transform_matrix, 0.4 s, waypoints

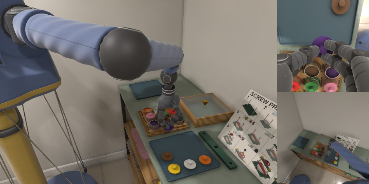R 502 -606 121, 0 0 -100, -90 44 0, 5, tips 0 -18 175, 15 12 177, -15 7 176. Camera -100 -1161 749, 53 70 -47, 77 -63 -6
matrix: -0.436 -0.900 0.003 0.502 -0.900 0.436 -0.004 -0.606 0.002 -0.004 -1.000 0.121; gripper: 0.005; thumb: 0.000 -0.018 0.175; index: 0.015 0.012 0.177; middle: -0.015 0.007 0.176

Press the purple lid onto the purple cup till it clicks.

matrix: -0.439 -0.898 0.001 0.511 -0.898 0.439 -0.003 -0.517 0.003 -0.002 -1.000 0.121; gripper: 0.000; thumb: 0.000 -0.014 0.173; index: 0.015 0.006 0.176; middle: -0.015 0.005 0.175
